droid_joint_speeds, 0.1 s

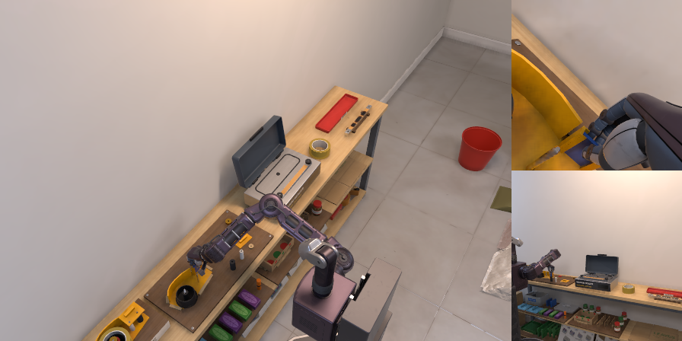R joints 111 8 -117 91 67 -63 93, 568 57 843, 8 -2 -100, 100 1 8, 1, tips 13 33 104, 20 47 105, 5 46 106, -8 36 47, -19 36 42. Torso joints 491. Base. Camera -229 707 2390, 41 -56 -72, -82 -57 -3

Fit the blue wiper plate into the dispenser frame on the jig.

[0.00, 0.00, 0.00, 0.01, 0.00, 0.00, 0.01, 0.87, -0.002, -0.039, 0.001, 0.001, 0.045, 0.002, 0.001, 0.040, 0.002, 0.000, -0.001, 0.016, -0.001, -0.005, 0.015, 0.000, 0.000, 0.000, 0.00]
